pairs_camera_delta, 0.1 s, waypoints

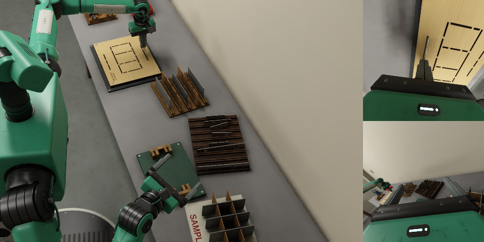R 1 148 1352, 59 -53 61, 74 66 -14, 110. L -172 -344 2090, -2 65 76, -93 27 -25, 1. Base. Camera 1399, 1 -67 -75

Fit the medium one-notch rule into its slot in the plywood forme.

R: position x=+0 y=+0 z=+0 rotation rx=+0.1 ry=+0.0 rz=+0.0 | L: position x=+0 y=+9 z=+9 rotation rx=-0.1 ry=-0.1 rz=-0.7 grip=-1 | base forward=+0 left=+1 turn_left=+0.0
